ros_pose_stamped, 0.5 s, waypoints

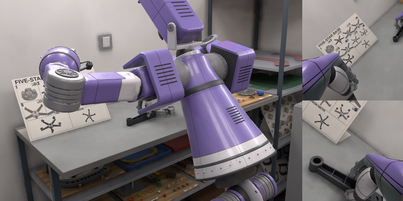R 535 -127 32, 0 3 -100, 100 9 0, 30, tips 15 25 124, 24 70 125, 6 71 125, -10 43 56. L 380 338 222, 0 0 -100, -97 24 0, 0, tips 14 -41 123, 22 -50 126, 4 -50 125, -13 -51 122. Base. Camera -740 809 582, 76 -58 -29, -62 -79 -4
right_pose: {position: {x: 0.5349, y: -0.1275, z: 0.0323}, orientation: {x: -0.673, y: -0.739, z: -0.012, w: 0.010}}
right_gripper: {position: 0.0304}
right_thumb: {thumb_x: 0.0150, thumb_y: 0.0249, thumb_z: 0.1243}
right_index: {index_x: 0.0244, index_y: 0.0698, index_z: 0.1249}
right_middle: {middle_x: 0.0061, middle_y: 0.0707, middle_z: 0.1250}
right_ring: {ring_x: -0.0100, ring_y: 0.0434, ring_z: 0.0561}
left_pose: {position: {x: 0.3800, y: 0.3380, z: 0.2222}, orientation: {x: -0.617, y: 0.787, z: 0.001, w: 0.000}}
left_gripper: {position: 0.0000}
left_thumb: {thumb_x: 0.0139, thumb_y: -0.0414, thumb_z: 0.1230}
left_index: {index_x: 0.0217, index_y: -0.0504, index_z: 0.1257}
left_middle: {middle_x: 0.0042, middle_y: -0.0497, middle_z: 0.1251}
left_ring: {ring_x: -0.0130, ring_y: -0.0511, ring_z: 0.1217}
base: {forward: 0.0000, left: 0.0000, turn_left: 0.000}

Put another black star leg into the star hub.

right_pose: {position: {x: 0.5349, y: -0.1275, z: 0.0458}, orientation: {x: -0.673, y: -0.739, z: -0.013, w: 0.011}}
right_gripper: {position: 0.0354}
right_thumb: {thumb_x: 0.0150, thumb_y: 0.0210, thumb_z: 0.1243}
right_index: {index_x: 0.0234, index_y: 0.0713, index_z: 0.1249}
right_middle: {middle_x: 0.0061, middle_y: 0.0717, middle_z: 0.1250}
right_ring: {ring_x: -0.0099, ring_y: 0.0398, ring_z: 0.0640}
left_thumb: {thumb_x: 0.0148, thumb_y: -0.0433, thumb_z: 0.1227}
left_index: {index_x: 0.0213, index_y: -0.0481, index_z: 0.1245}
left_middle: {middle_x: 0.0043, middle_y: -0.0486, middle_z: 0.1244}
left_ring: {ring_x: -0.0130, ring_y: -0.0510, ring_z: 0.1217}
base: {forward: 0.0000, left: -0.0002, turn_left: 0.000}
